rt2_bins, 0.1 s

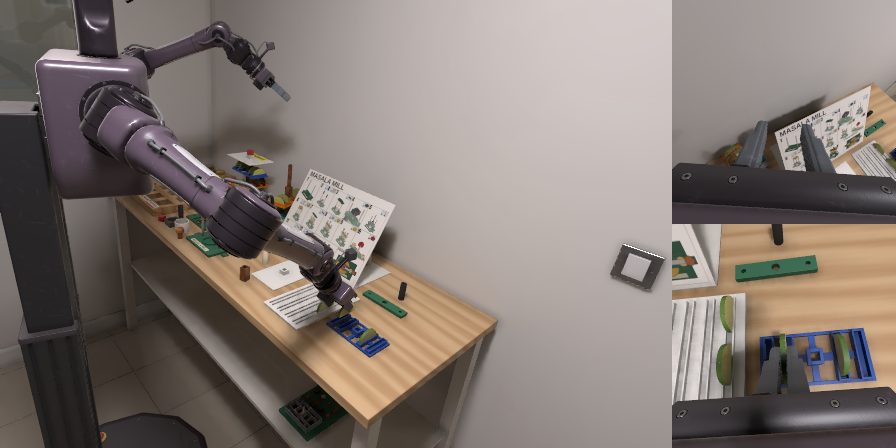R 576 -255 75, 59 16 -79, 26 -97 0, 6. L 619 365 525, 75 -23 -62, -30 -96 0, 37. Base. Camera 49 -1041 721, 47 79 -40, 88 -47 10

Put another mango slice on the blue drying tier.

0 129 127 128 128 128 128 238 128 128 128 128 128 128 169 128 128 128
